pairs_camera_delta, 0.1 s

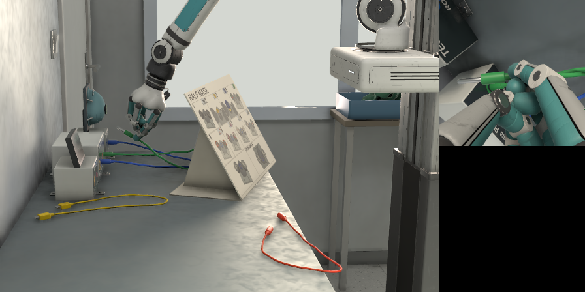R -241 -36 2072, -38 89 24, 18 33 -93, 17, tips 0 31 91, 10 -7 148, 3 8 150, 8 -5 125, 18 3 106. Base. Camera 515, 1 -98 -22

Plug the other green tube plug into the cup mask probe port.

position x=+1 y=-3 z=+45 rotation rx=+0.0 ry=+4.3 rz=+1.4 grip=-1 thumb thumb_x=+0 thumb_y=-4 thumb_z=+9 index index_x=-3 index_y=+5 index_z=-3 middle middle_x=-1 middle_y=-6 middle_z=-2 ring ring_x=+2 ring_y=-9 ring_z=-10 little little_x=+3 little_y=+5 little_z=-11 | base forward=+0 left=+0 turn_left=+0.0
